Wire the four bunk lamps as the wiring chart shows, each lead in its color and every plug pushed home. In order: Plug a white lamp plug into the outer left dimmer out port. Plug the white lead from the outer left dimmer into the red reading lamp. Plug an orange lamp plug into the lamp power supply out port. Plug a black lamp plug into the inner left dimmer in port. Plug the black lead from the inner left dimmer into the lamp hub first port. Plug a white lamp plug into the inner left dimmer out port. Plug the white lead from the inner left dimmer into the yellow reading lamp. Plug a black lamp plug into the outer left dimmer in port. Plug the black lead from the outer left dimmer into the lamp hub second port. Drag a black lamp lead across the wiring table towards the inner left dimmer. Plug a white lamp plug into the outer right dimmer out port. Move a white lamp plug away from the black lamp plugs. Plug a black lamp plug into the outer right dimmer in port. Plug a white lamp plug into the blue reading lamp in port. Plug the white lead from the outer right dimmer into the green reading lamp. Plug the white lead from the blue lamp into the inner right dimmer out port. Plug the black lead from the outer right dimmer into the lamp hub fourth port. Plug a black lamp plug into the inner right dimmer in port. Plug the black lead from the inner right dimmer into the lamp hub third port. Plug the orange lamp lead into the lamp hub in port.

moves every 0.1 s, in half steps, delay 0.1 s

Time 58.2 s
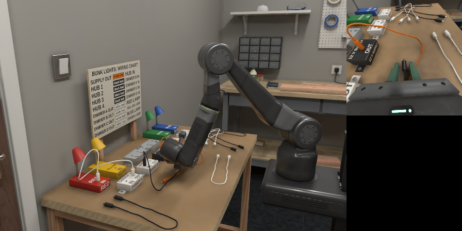C515 R515638557524558578595500470014e537520508

hold
hold
hold
R498472501495504503500
R492444502490508506500
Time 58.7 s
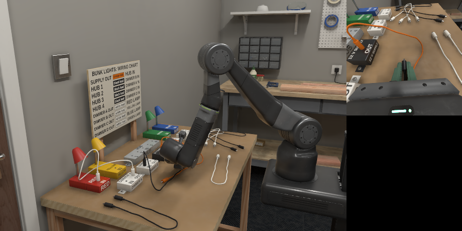C515 R514636557525559577595500469013e539518508

R482428506481518516500
R469424506474526522500
R458426508469530527500
R449436509469534530500
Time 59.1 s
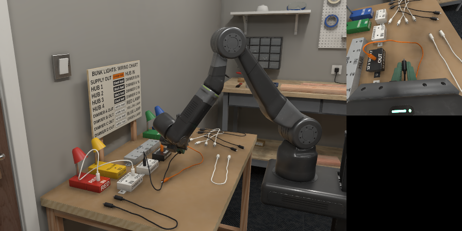C515 R508620558526576560588507452013e551505516

R443446510468534533500
R442454511469534534500
R442462511470534536500
R440468512471532538500
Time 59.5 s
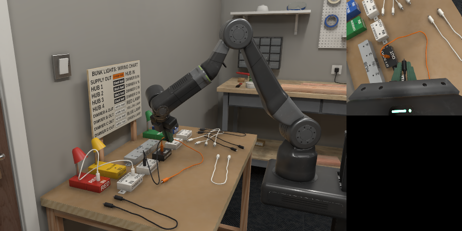C515 R495610560517593533569513429013e557501524

R438476513471532538500
R435482512472534539500
R435486512475534540500
R437490511478532541500
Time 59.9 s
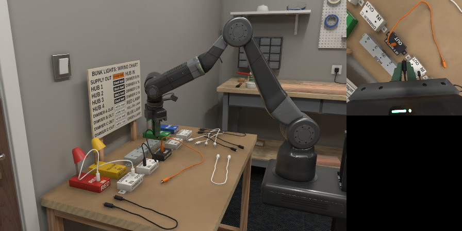C515 R482606563497599514548514413013e558500529

R437500511479532543500
R438508513479534543500
R440518512481534543500
R444530512483534542500
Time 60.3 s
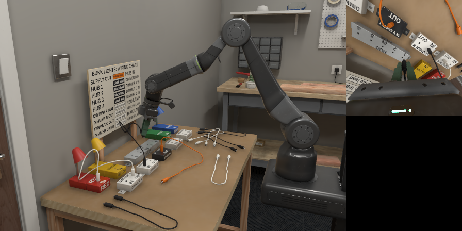C515 R466607566465593502516508402013e558501535

R451546508485532541500
R463558508487528538500
R478560506494518525500
R492554502
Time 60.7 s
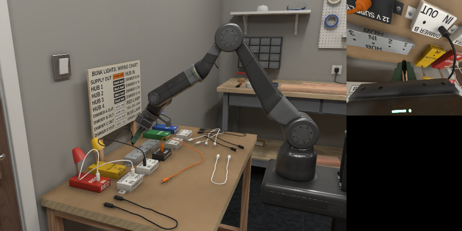C515 R457617568443582503496501400013e553504537

R499538498499502503500
R502522499
R503508501
hold
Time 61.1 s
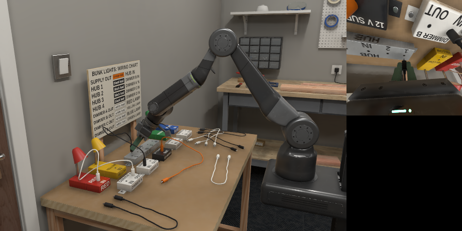C515 R456624568441581504494500400013e549509538

hold
hold
hold
hold
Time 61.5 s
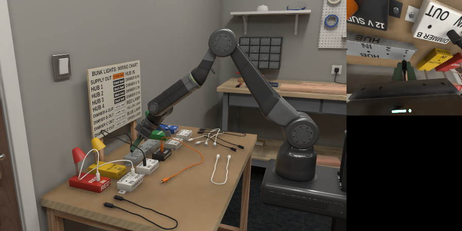C515 R456625568442581504494500400013e548509538

hold
hold
R503506498
R502512496
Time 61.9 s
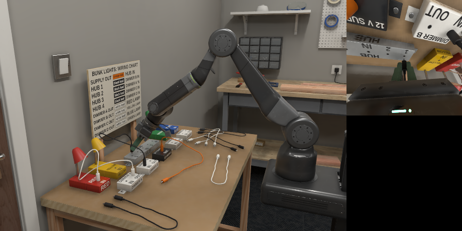C515 R457625568442581504494500400013e548509538

R501512497
R502510499
R503510501
R501512502
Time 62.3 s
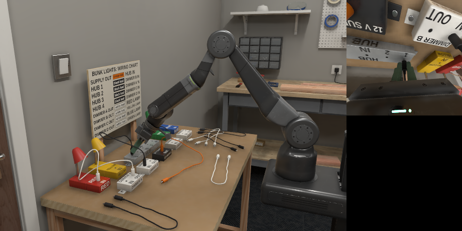C515 R457628567441581504494500400013e547510538

R501516502
R503518501
R502522499
R502520499
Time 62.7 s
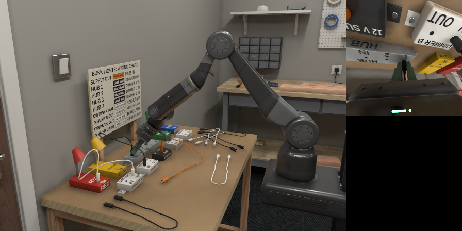C515 R457629568441580504494500400013e546511538

R502510499
R503504501
R503500501
R503498501
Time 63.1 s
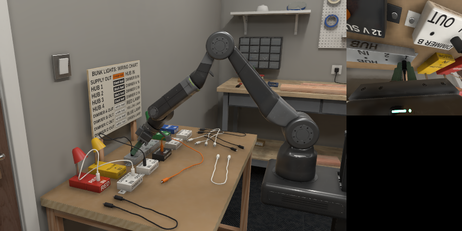C515 R457629568441581504494500400013e546511538

hold
hold
R502498499500500500515
hold
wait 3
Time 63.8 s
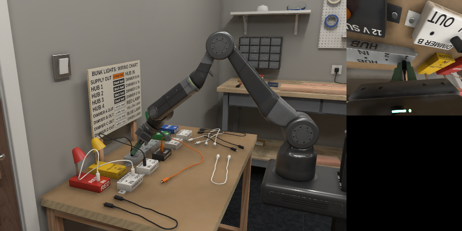C515 R456629567441581504494500400028e546511538

hold
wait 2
R516478500
R534452499
R546424499501498497500
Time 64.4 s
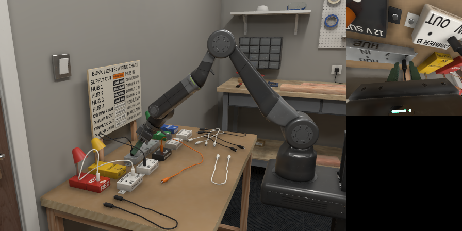C515 R459626567441581503494500400028e547510538

R552408498503494494500
R559404494506486483500
R567408491510478473500
R578422491513472467500
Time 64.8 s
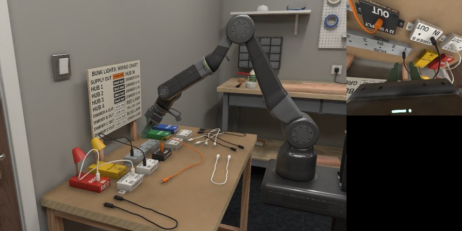C515 R471607566449586502502504400028e563498535

R590438491515468461500
R596458490518468459500
R598472489520468458500
R601484490521466460500
